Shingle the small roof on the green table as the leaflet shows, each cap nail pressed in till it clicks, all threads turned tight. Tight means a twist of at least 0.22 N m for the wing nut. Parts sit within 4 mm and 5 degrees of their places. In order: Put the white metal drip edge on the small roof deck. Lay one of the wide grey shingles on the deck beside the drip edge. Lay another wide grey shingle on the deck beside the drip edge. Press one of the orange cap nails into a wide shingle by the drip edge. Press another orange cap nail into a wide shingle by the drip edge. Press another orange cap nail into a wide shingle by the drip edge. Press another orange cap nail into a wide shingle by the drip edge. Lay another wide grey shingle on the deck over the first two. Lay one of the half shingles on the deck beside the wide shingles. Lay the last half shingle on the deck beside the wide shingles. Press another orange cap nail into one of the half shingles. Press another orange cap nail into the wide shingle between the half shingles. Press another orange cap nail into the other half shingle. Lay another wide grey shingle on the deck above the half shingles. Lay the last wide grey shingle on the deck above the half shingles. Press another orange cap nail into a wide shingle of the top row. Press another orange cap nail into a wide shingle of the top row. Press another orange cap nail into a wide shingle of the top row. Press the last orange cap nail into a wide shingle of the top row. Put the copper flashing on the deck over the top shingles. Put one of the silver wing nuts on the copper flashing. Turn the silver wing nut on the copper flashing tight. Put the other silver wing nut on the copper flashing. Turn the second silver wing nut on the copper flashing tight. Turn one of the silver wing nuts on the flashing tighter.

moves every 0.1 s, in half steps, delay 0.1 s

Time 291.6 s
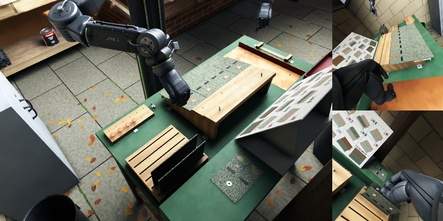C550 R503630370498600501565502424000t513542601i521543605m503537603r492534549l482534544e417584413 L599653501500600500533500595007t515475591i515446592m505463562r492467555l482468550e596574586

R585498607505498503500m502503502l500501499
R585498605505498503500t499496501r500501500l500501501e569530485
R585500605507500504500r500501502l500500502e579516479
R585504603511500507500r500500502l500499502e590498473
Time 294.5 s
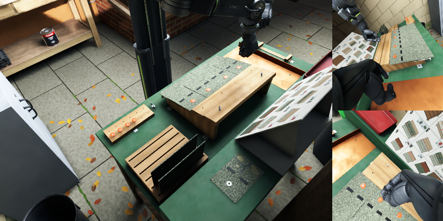C550 R568648449467586539556551435000t513537601i519539604m505538603r492534553l482533548e501574422 L600653502500600500533500595007t515475591i515446592m505463562r492467555l482468550e596574586

Rt502511495i498494497m499495497r500500498l501500498
Rt500502499i499499499m499500500r500500498
Rt499495501i500502501m500503502r500500498l500500498
Rr499500498l500500498
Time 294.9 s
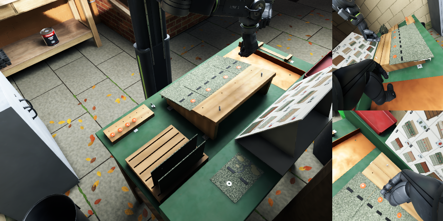C550 R568648449467586539556551435000t512536602i520541605m503538604r492534551l483533546e501574422 L600653502500600500533500595007t515475591i515446592m505463562r492467555l482468550e596574586

Rm501502501l500501499
R494492499t499497501i500501500m500502501
R495480497t499493501i502508501m500508501r500500502l500500501
R485466484498500498500t499490501i501512501m501514501r500499503l500500503
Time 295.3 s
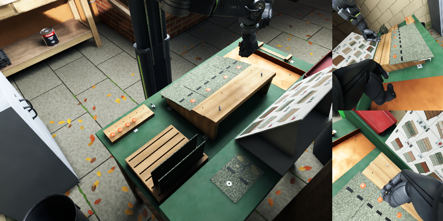C550 R568648449467586539556551435000t512533602i520541605m504541605r491534550l482534545e501573422 L600653502500600500533500595007t515475591i515446592m505463562r492467555l482468550e596574586

R473460467497500497500t500490501i501514500m501514500r500500505l500500503
R454464440493500494500i500507499l500500503
R437480416490500492500i499506499
R427494397486500489500t500499501e412478443
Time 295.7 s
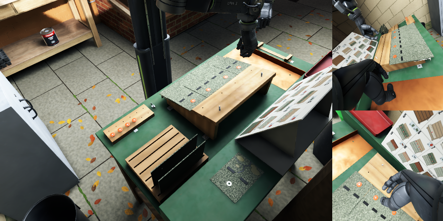C550 R562642440469588535558547433019t512523603i521553605m505555605r491534555l482533549e493569415 L600653502500600500533500595007t515475591i515446592m505463562r492467555l482468550e596574586

R420502390486500489500t501500501l500500501e409484449
R418504389486500489500t501501501e402482453
R418506389486500489500e402488462
R416508389484500488500e399494467
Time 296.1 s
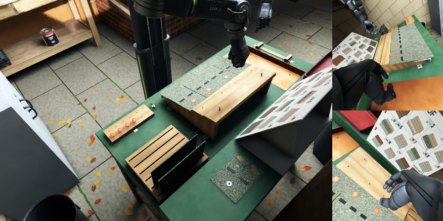C550 R550643421476593528561537430020t513523605i520556605m505556605r491534555l482533550e476566407 L599653502500600500533500595007t515475591i515446592m505463562r492467555l482468550e596574586

R417506387485500486500e401496474
R417508387485500486500
R419506387485500486500
R419506387484500488500
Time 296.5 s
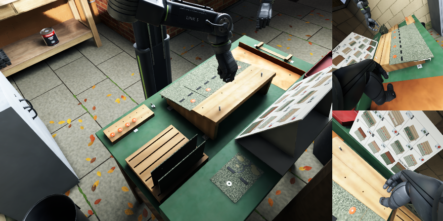C550 R537644401484597520563525427020t513523605i520556605m505556605r491534555l482533550e459565403 L599653502500600500533500595007t515475591i515446592m505463562r492467555l482468550e596574586

R416508389484500488500e413500497
R416508389484500488500
R416508389484500488500
R418506389484500488500
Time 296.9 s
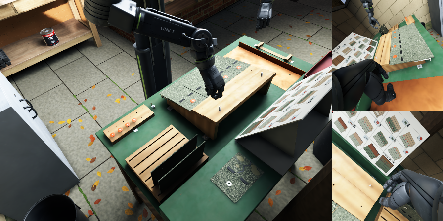C550 R525645384490599512565516425020t513523605i520556605m505556605r491534555l482533550e444566402 L599653502500600500533500595007t515475591i515446592m505463562r492467555l482468550e596574586

R418508389484500488500
R418508389487500487500e449506509
R416512391488500489500e461504508
R416516391490500492500e472504508
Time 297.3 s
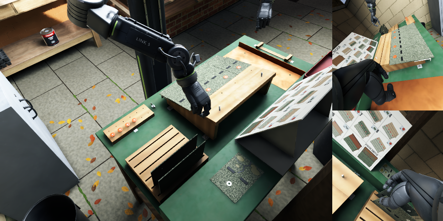C550 R512647365497600504566505425020t513523605i520556605m505556605r491534555l482533550e434567404 L599653501500600500533500595007t515475591i515446592m505463562r492467555l482468550e596574586

R413522394e489506504
R419528404
R429534416
R447534437
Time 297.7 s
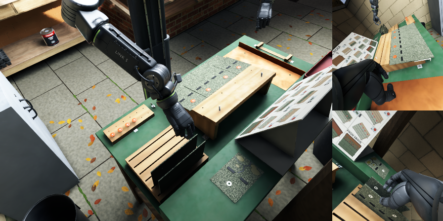C550 R498651347500600501566501425020t513523605i520556605m505556605r491534555l482533550e433569404 L599653501500600500533500595007t515475591i515446592m505463562r492467555l482468550e596574586

R466532462
R483524484
hold
R498504502
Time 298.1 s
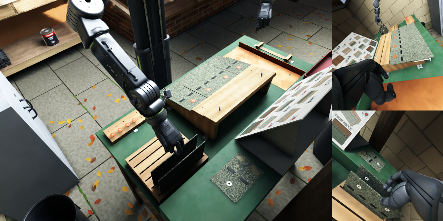C550 R492657340500600501566501425020t513523605i520556605m505556605r491534555l482533550e434573405 L599653501500600500533500595007t515475591i515446592m505463562r492467555l482468550e596574586

hold
hold
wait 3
R501498504
hold
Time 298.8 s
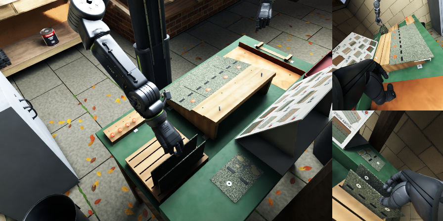C550 R492657340500600500566501424020t513523605i520556605m505556605r491534555l482533550e435573404 L599653501500600500533500595007t515475591i515446592m505463562r492467555l482468550e596574586

R501498504
hold
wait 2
R500504502
R502514502502500500500
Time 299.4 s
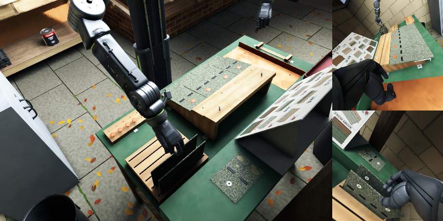C550 R493657340500600500566501424020t513523605i520556605m505556605r491534555l482533550e435573404 L599653501500600500533500595007t515475591i515446592m505463562r492467555l482468550e596574586

R502526500
R504534501503500503500
R504532501503500503500
R502526500t500503500i500497500m500498500
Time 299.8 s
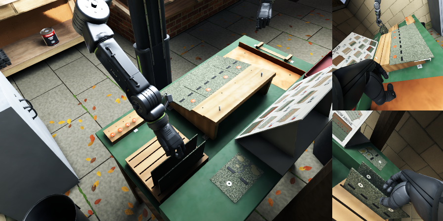C550 R493662340498600503566503425020t513523605i520556605m505556605r491534555l482533550e438577405 L599653501500600500533500595007t515475591i515446592m505463562r492467555l482468550e596574586

R502516500t500505500i500495500m500495500
R498512502t500505500i500495500
R500504502500502500500t500505500i500495500m500495500
Rt500505500i500495500m500495500
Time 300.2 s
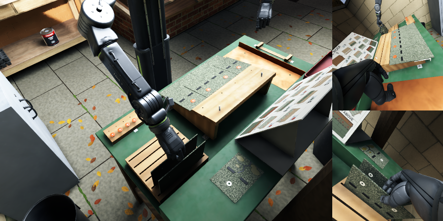C550 R494665340498600503565504424010t513528605i520550605m505551605r491534555l482533550e440579405 L599653501500600500533500595007t515475591i515446592m505463562r492467555l482468550e596574586

Rt500505500i500495500m500495500
Rt500505500i500494500m500495500
Rt500505500i500494500m500495500
Rt500501500i500496500
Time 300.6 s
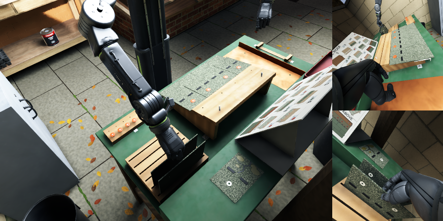C550 R494665340498600503565504424000t513532605i521545606m505545606r491534555l482533550e440579405 L599653501500600500533500595007t515475591i515446592m505463562r492467555l482468550e596574586

Rt501514494i498493497m500495497r500500499
Rt503528486i496488494m499490493r500500497l501500498
Rt505536478i495484491m499486490
Ri495483490
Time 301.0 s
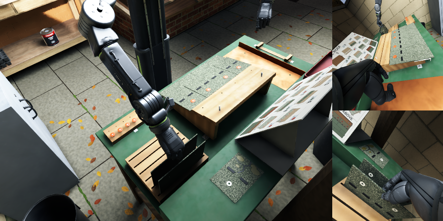C550 R494665340498600503565504424000t512534604i520544606m503544605r491534553l482533548e440579405 L599653501500600500533500595007t515475591i515446592m505463562r492467555l482468550e596574586

Ri495482490m500484490r500500498l500500498
Rr500500498
Rt505533480i495482491r500500498l500500498
hold
R497488503r500500498l501501498
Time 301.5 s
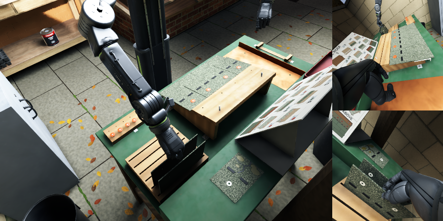C550 R494665340498600503565504424000t513535604i520544605m506544605r492534550l482533546e440579405 L599653501500600500533500595007t515475591i515446592m505463562r492467555l482468550e596574586

R498476502500498502500
R498456502
R499436504r500501498l500500498e480458496
R500418520500500500500e464440498
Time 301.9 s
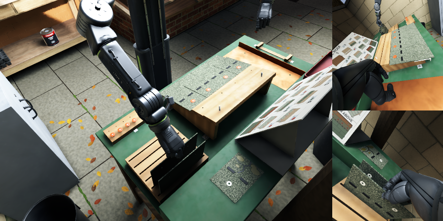C550 R494661340497600503566504425000t513535604i519544605m506544605r492534549l482534544e438575404 L599653501500600500533500595007t515475591i515446592m505463562r492467555l482468550e596574586

R499404541498500498500e444432504
R496394565e423432513
R496390581497500495500e413444523
R506398592e424460526
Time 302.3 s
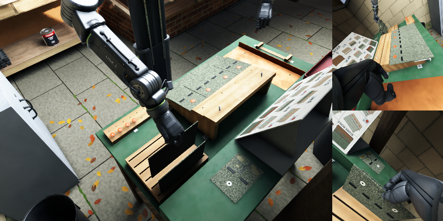C550 R493643348498600501566502424000t513535604i519544605m506544605r492535547l482534543e426564406 L599653501500600500533500595007t515475591i515446592m505463562r492467555l482468550e596574586

R519412597e441472524
R541438601r500501500l500501500e473480512
R563464604503500503500e507484497
R578482608
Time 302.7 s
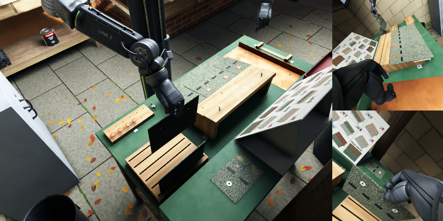C550 R499631365499600500565501424000t513535604i519544605m506544605r492535547l482535543e418560409 L599653502500600500533500595007t515475591i515446592m505463562r492467555l482468550e596574586

R588492612505500503500
R589496614505500503500
R589496614507498504500e581494475
R588500612509498506500e592492475
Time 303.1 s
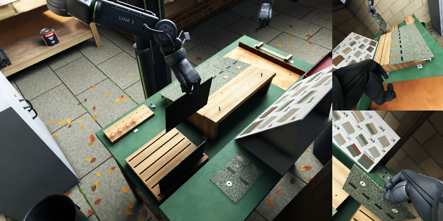C550 R512630381497600503565504424000t513535604i519544606m506544605r492535547l482535543e428559405 L599653501500600500533500595007t515475591i515446592m505463562r492467555l482468550e596574586

R588504610510498508500e603492478
R588512610514500511500e617498483
R590518608515500514500e627502490
R591522606519500515500e631506499
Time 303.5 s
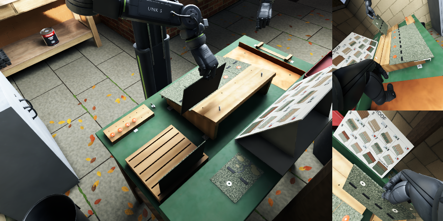C550 R527631400492599509565512425000t513535604i519544606m506544605r492535547l482535543e447558402 L599653501500600500533500595007t515475591i515446592m505463562r492467555l482468550e596574586

R588524608521500517500e634510507
R587526608521500517500e633516518
R588524608519500517500e633518528
R587526606519500515500e627526537
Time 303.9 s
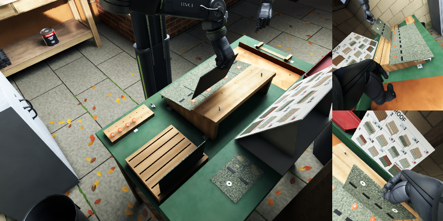C550 R542636418482596520563527427000t513535604i519544606m506544605r492535547l482535543e470560405 L600653502500600500533500595007t515475591i515446592m505463562r492467555l482468550e596574586

R589526606521500515500e623532546
R587526606521500515500e617536555
R585526605521500515500e615540565
R574530592517500514500e596542565
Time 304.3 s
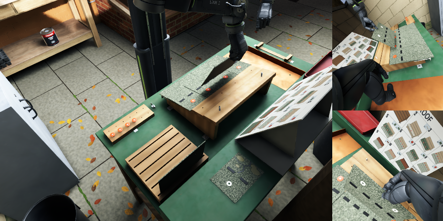C550 R559641438471590533559544432000t513535604i519544606m506544605r492535547l482535543e490566413 L600653502500600500533500595007t515475591i515446592m505463562r492467555l482468550e596574586

R561536575514500511500e577542560
R538536550509500506500e550536544
R519530525
R504516509
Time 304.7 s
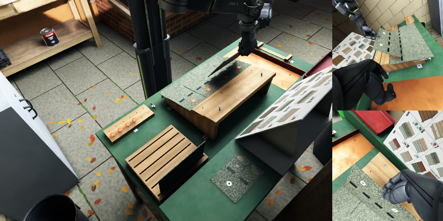C550 R567646449466586539556551435000t513535604i519544606m506544605r492535547l482535543e501572422 L600653502500600500533500595007t515475591i515446592m505463562r492467555l482468550e596574586

R498508502
hold
hold
hold
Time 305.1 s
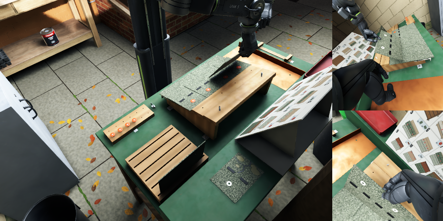C550 R568648449466586539556551435000t513535604i519544606m506544605r492535547l482535543e501573422 L599653502500600500533500595007t515475591i515446592m505463562r492467555l482468550e596574586

hold
hold
R494498499
R495498497
hold
